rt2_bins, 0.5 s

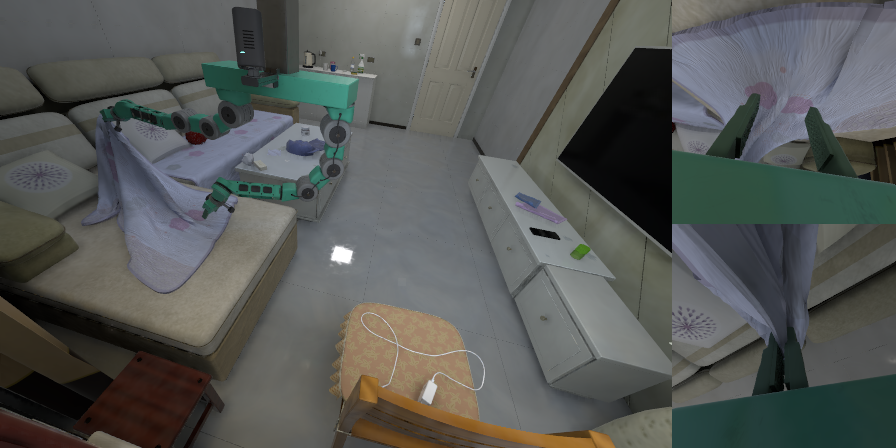R -24 -1135 813, -5 -91 -41, 95 -18 27, 4. L 212 -341 538, -6 -58 -81, 99 -10 0, 60. Base. Camera 1012 506 1334, -76 -16 -63, -28 96 9

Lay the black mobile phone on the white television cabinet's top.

0 128 128 128 128 128 128 252 127 75 96 124 129 130 108 128 128 128
